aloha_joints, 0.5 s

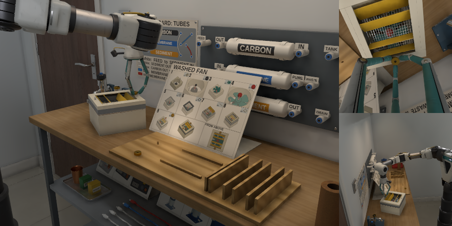R joints 72 43 -72 76 -104 93 -154, 605 -239 141, 0 0 -100, 100 7 0, 26, tips 0 -20 199, 17 10 199, -16 9 199. Torso joints 478. Base. Camera -600 -951 513, 86 39 -32, 41 -91 -1
[1.265, 0.755, -1.250, 1.324, -1.819, 1.614, -2.683, 0.15, 0.000, -0.020, 0.199, 0.017, 0.010, 0.199, -0.016, 0.009, 0.199, 0.478, 0.000, 0.000, 0.000]

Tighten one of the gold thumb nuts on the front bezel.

[1.263, 0.753, -1.243, 1.322, -1.821, 1.619, -2.579, 0.03, 0.000, -0.007, 0.196, 0.001, 0.001, 0.194, -0.001, 0.001, 0.194, 0.478, 0.000, 0.000, 0.000]
